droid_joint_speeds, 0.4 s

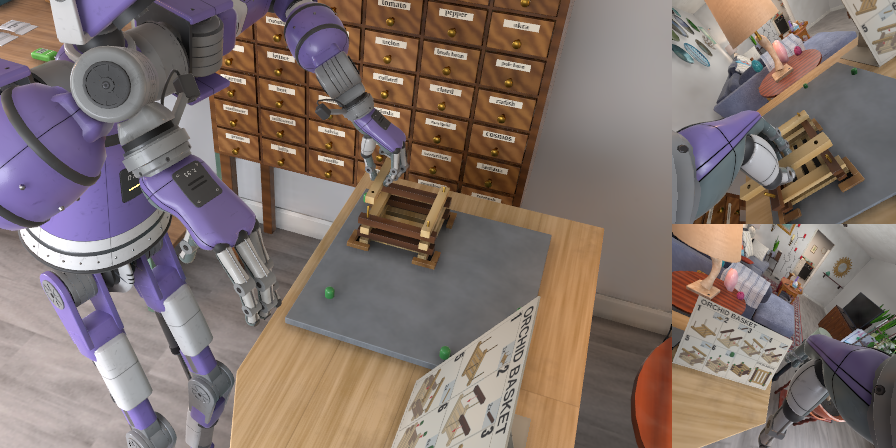R joints 110 51 -60 103 -106 100 -134, 492 -219 434, 0 0 -100, 100 0 0, 96, tips 15 -12 123, 21 106 124, 4 106 125, -13 107 122. L joints 94 110 -103 138 43 -51 61, 303 397 143, 0 0 -100, -97 -26 0, 13, tips 15 -33 124, 24 -61 126, 6 -61 125, -10 -42 56. Torso joints 516. Base. Camera 882 -581 927, -45 64 -63, 81 59 3

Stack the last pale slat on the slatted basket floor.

[0.00, 0.00, 0.00, 0.00, 0.00, 0.00, 0.00, 0.00, 0.000, 0.000, 0.000, 0.000, 0.000, 0.000, 0.000, 0.000, 0.000, 0.000, 0.000, 0.000, -0.01, 0.03, -0.09, 0.02, -0.17, 0.10, 0.08, 1.00, 0.000, 0.000, 0.000, 0.000, 0.000, 0.000, 0.000, 0.000, 0.000, 0.000, 0.000, 0.000, 0.000, 0.000, 0.000, 0.000]
